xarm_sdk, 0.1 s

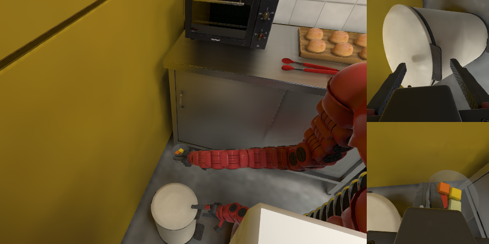R 652 -231 525, 73 -25 -64, -23 -97 11, 6. L 469 -48 378, 74 -7 -67, -67 -2 -74, 80. Camera 406 361 1509, 22 -64 -74, -95 -31 -1
right.set_servo_cartesian([652.2, -230.6, 525.5, 169.9, -49.4, -5.8])
right.set_gripper_position(63)
left.set_servo_cartesian([468.5, -48.4, 377.8, -132.3, -3.6, -92.1])
left.set_gripper_position(850)

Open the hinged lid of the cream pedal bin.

right.set_servo_cartesian([652.2, -230.5, 525.6, 169.8, -49.5, -5.7])
right.set_gripper_position(2)
left.set_servo_cartesian([488.9, -46.7, 371.0, -131.9, -2.3, -92.1])
